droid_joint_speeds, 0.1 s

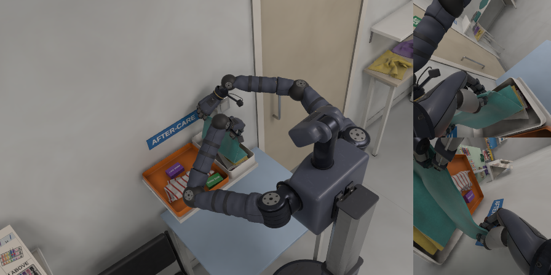R joints 102 11 -91 55 115 -55 -64, 693 43 524, 47 4 -88, -9 100 0, 0, tips 16 42 123, 21 57 126, 4 54 124, -12 50 121, -27 51 110. L joints 75 29 -49 109 82 -86 -19, 493 35 522, 27 2 -96, -7 100 0, 1, tips 16 -41 123, 20 -57 125, 4 -57 125, -13 -53 122, -27 -54 109. Torso joints 876. Base. Camera -460 776 1763, 60 -37 -71, -63 -77 -13

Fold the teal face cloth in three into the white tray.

[-0.05, 0.13, 0.00, 0.14, -0.03, 0.04, -0.01, 1.00, 0.000, 0.000, 0.000, 0.000, 0.000, 0.000, 0.000, 0.000, 0.000, 0.000, 0.000, 0.000, 0.000, 0.000, 0.000, -0.05, -0.08, -0.08, 0.01, -0.12, 0.06, 0.06, 1.00, 0.000, 0.000, 0.000, 0.000, 0.000, 0.000, 0.000, 0.000, 0.000, 0.000, 0.000, 0.000, 0.000, 0.000, 0.000, 0.000, 0.000, 0.000, 0.00]
